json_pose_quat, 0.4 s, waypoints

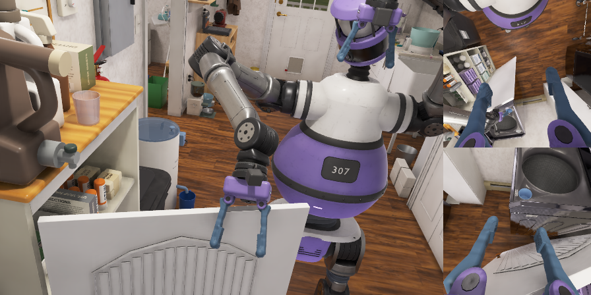R 708 -292 1204, 70 -1 -71, -13 -99 -11, 70. L 302 -60 1478, 0 0 -100, 0 100 0, 100. Camera 1206 -295 1680, -87 -8 -49, -15 98 10
{"right": {"position": [0.708, -0.292, 1.204], "rotation": [0.025, -0.922, 0.081, -0.378], "gripper": 0.070}, "left": {"position": [0.302, -0.060, 1.478], "rotation": [0.000, 0.000, 1.000, 0.000], "gripper": 0.100}}

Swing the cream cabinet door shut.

{"right": {"position": [0.677, -0.304, 1.203], "rotation": [0.022, -0.922, 0.080, -0.377]}}
